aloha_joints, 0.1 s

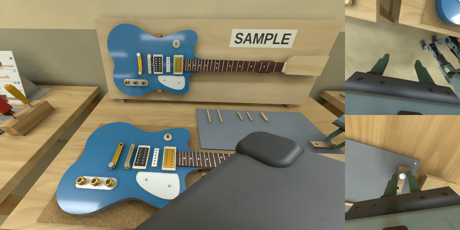R joints 116 133 -97 87 -89 82 -130, 49 -757 883, -1 0 -100, -99 10 1, 27. L joints 130 85 -81 126 104 -107 8, 354 400 1031, 0 0 -100, -59 -81 0, 70. Torso joints 397. Base. Head -32 45. Camera 187 -43 1303, 60 -37 -71, -53 -85 0
[2.269, 1.477, -1.414, 2.205, 1.815, -1.862, 0.131, 0.63, 2.017, 2.319, -1.684, 1.519, -1.548, 1.436, -2.271, 0.25, 0.397, 0.000, 0.000, 0.000, -0.557, 0.785]

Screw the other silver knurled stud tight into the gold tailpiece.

[2.269, 1.477, -1.414, 2.205, 1.815, -1.862, 0.132, 0.63, 2.017, 2.319, -1.685, 1.518, -1.548, 1.436, -2.272, 0.08, 0.397, 0.000, 0.000, 0.000, -0.555, 0.785]
